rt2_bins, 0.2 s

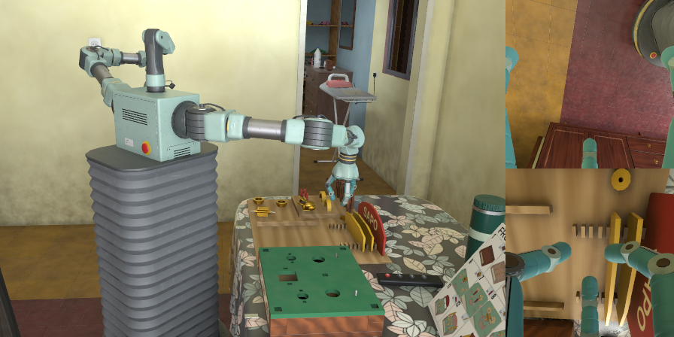R 474 -486 127, 1 8 -100, 30 -95 -7, 38, tips 0 -30 146, 22 13 146, -22 13 145. L 361 502 338, 0 0 -100, 0 -100 0, 142, tips 0 82 147, 71 -41 147, -71 -41 147. Base. Camera -886 -1298 737, 70 65 -30, 68 -73 1

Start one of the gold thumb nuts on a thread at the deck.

0 159 137 122 126 126 135 171 128 128 128 128 128 128 128 128 128 128 128 128 128 128 128 0 128 128 128 128 128 128 128 128 128 128 128 128
